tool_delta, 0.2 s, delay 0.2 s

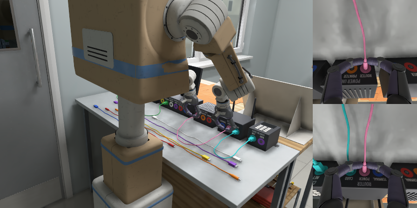R 346 532 1044, 22 96 18, -64 0 77, 7, tips 0 -13 130, 0 11 130. L 211 532 1198, 19 97 16, -65 0 76, 6, tips 0 13 129, 0 -10 130. Base. Camera 1373, 1 36 93, 100 -2 0

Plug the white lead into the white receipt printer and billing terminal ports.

R519475453509500532507t500498500i500504501 L519529453492500468508t500502501i500495501 B500500500
